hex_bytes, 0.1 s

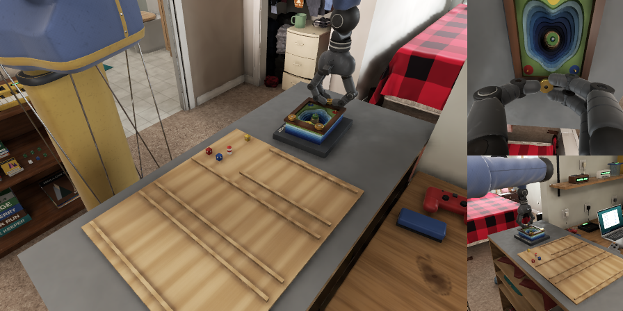R 299 498 877, 1 100 0, -75 1 66, 11, tips 0 -19 159, 15 15 160, -15 14 160. Camera 1438, -2 63 78, 100 4 0

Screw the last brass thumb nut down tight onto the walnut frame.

8097FF800808800A65FFF800800800800800800800800800
